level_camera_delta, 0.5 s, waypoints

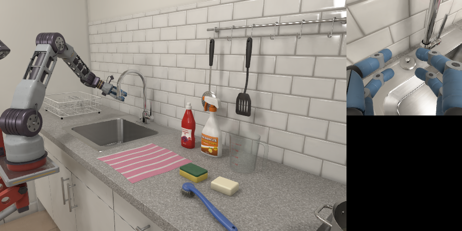R -330 291 1696, 86 49 15, 15 4 -99, 36, tips 18 -26 147, 18 26 147, -18 26 147, -18 -26 147. Camera 634, 0 24 97, 100 -1 0

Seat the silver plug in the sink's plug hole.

R598584510494521525501t500500500i500500500m500500500r500500500
